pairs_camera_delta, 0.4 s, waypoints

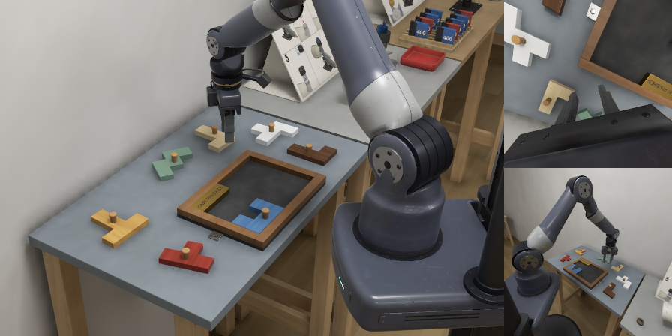R -56 -83 1598, -1 84 55, 18 54 -82, 40. Base. Camera 887, 1 -84 -55

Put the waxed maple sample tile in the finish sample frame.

position x=-32 y=-43 z=+88 rotation rx=+0.2 ry=+2.9 rz=+2.5 | base forward=+0 left=+0 turn_left=+0.0
